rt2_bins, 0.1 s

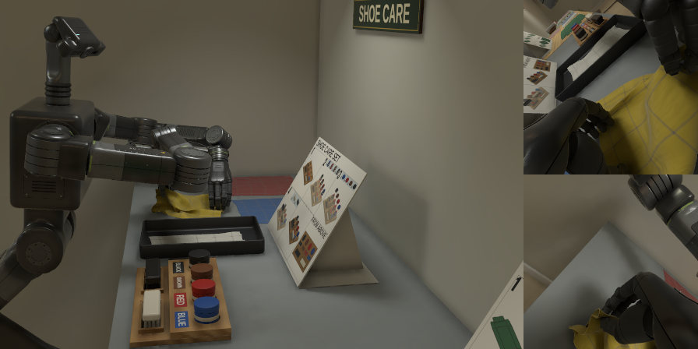R 281 219 62, 0 3 -100, -1 100 3, 0, tips 15 40 125, 21 56 126, 4 54 125, -13 49 121, -27 51 110. L 442 215 15, 0 -2 -100, 8 100 -2, 56, tips 15 -12 124, 21 -84 126, 3 -83 125, -13 -79 122, -27 -81 109. Base. Camera 328 -1640 602, 14 96 -25, 99 -14 0

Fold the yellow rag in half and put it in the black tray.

0 128 128 128 128 128 128 255 128 128 128 128 128 128 128 128 128 128 128 128 128 128 128 128 128 128 128 128 128 96 128 124 128 128 129 128 128 130 128 128 129 128 128 128 128 128 128 128
